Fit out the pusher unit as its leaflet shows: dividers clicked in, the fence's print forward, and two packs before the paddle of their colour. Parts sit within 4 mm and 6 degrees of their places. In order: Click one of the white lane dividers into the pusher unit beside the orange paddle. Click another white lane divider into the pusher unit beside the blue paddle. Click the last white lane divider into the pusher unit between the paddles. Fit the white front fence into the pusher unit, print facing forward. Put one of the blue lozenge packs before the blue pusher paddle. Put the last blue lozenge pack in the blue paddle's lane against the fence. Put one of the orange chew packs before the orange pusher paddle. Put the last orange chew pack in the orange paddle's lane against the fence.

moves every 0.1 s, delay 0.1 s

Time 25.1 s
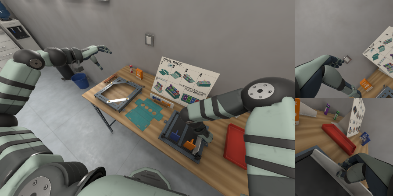C549 R580643301508599515585501447000t513532604i520543605m506543603r492536547e570540286 L445564374544580542452560436081t513510603i518411604m503411605r489410602e385567281

hold
R501501499
hold
hold
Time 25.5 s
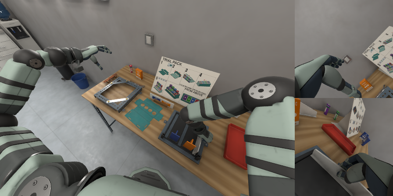C549 R579643300508599514585501447000t512532604i520544605m506543603r492536547e570540285 L444564374544580542452560436081t513510603i518411604m503411605r489410602e385567281

R501501499500500501500t502516494i498492497
R501500499t501506498i499497499m500498499
Rt500499500i500501500m500501500
hold
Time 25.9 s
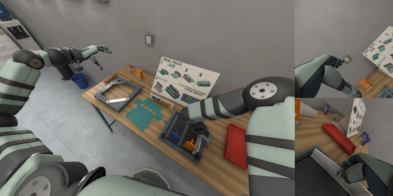C549 R579643300508599514585501447000t513531604i520544605m506544604r492536547e570539285 L444564374544580542452560436081t513510603i518411604m503411605r489410602e385567281

Ri500501500m500501500
Rt500499500i500501500m500501500
Rt500498500i500503500m500503500
Rt500494500i500508500m500508501r500499502
Rt500494500r500499504
Rt500497500r500498505
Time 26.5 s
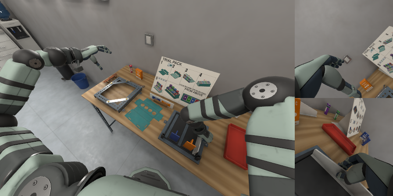C549 R579643300508599514585501447011t512527604i520550605m506550604r492535548e570539285 L444564373544580542452560436081t513510603i518411604m503411605r489410602e384567280

R501497498r500499505
R501485498m500501500r500499504
R504473501500499500500t500499500i500501500m500501500r500500503
R518471514500497500500
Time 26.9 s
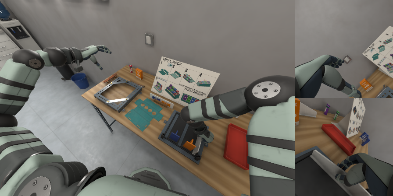C549 R579640300508599514585501447016t512525604i520554605m506553605r492534554e570537284 L444564373544580542452560436081t513510603i518411604m503411605r489410602e384567280

R535475528500493500500i500502500m500502500
R545482537500483500500
R549486540501472500500t500498500i500502500m499503500
R548487538501466499500
